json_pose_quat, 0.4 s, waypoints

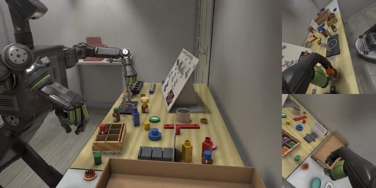R 379 -266 1024, 0 0 -100, 97 25 0, 12, tips 15 33 125, 23 60 125, 6 60 126, -10 40 66, -21 39 60. L 265 532 889, 2 1 -100, -53 85 0, 17, tips 15 -31 124, 23 -62 126, 6 -63 125, -10 -40 59, -21 -40 54. Base. Camera 711 -730 1306, -26 91 -33, 96 27 -3
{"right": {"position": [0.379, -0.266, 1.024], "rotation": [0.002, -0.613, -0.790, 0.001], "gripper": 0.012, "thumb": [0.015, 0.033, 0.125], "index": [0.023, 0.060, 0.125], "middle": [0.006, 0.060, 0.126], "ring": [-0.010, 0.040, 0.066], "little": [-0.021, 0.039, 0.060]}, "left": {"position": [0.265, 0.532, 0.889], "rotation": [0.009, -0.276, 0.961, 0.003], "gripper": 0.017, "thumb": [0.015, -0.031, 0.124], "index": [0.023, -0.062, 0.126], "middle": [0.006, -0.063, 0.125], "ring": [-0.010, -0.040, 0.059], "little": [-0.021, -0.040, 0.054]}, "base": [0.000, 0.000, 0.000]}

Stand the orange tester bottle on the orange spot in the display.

{"right": {"thumb": [0.015, 0.033, 0.124], "index": [0.023, 0.061, 0.125], "middle": [0.006, 0.061, 0.126], "ring": [-0.010, 0.040, 0.065], "little": [-0.021, 0.040, 0.059]}, "left": {"position": [0.264, 0.525, 0.967], "gripper": 0.002, "thumb": [0.016, -0.043, 0.121], "index": [0.022, -0.055, 0.123], "middle": [0.006, -0.058, 0.123], "ring": [-0.010, -0.042, 0.056], "little": [-0.021, -0.042, 0.051]}}
